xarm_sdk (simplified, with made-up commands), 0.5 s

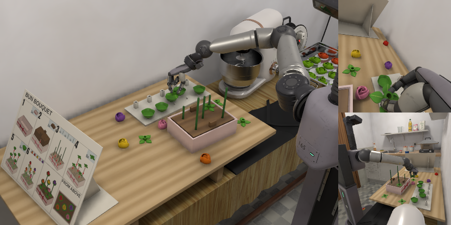R 286 -570 259, 23 29 -93, 79 -61 0, 6, tips 14 24 104, 14 49 105, 6 37 54, -8 35 48. Base. Camera 908 656 1167, -35 -72 -59, -90 43 2
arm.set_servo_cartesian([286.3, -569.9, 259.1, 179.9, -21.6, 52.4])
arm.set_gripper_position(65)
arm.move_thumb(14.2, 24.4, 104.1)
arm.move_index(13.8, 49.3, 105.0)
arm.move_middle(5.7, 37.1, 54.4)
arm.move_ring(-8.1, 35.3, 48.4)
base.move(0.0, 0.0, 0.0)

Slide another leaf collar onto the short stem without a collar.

arm.set_servo_cartesian([303.8, -515.2, 287.5, 179.9, -22.0, 71.3])
arm.set_gripper_position(0)
arm.move_thumb(14.4, 32.3, 102.4)
arm.move_index(14.7, 42.8, 103.1)
arm.move_middle(5.6, 37.1, 54.3)
base.move(0.1, -0.1, 0.0)
